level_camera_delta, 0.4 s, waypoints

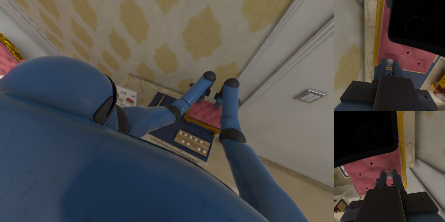R 355 705 433, 0 100 0, 44 0 90, 22. L 241 704 491, 0 100 0, -45 0 -89, 22. Base. Camera 941, -1 87 49, 100 2 0

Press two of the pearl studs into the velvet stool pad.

R500500500500500500479 L500500499500500500479 B500500500
